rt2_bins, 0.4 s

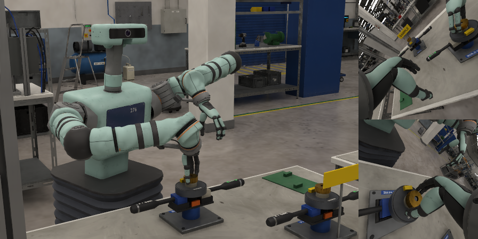R 482 -96 141, 0 0 -100, -43 90 0, 53, tips 12 6 105, 17 72 105, 3 72 105. L 388 128 208, 0 0 -100, -100 4 0, 61, tips 12 -2 105, 18 -76 105, 3 -76 105. Base. Camera 1330 -1124 638, -64 74 -23, 76 65 -1

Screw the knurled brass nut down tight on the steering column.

0 128 129 128 128 128 128 114 128 132 128 128 123 128 128 123 128 128 128 128 128 128 128 61 128 128 128 128 128 128 128 128 128 128 128 128
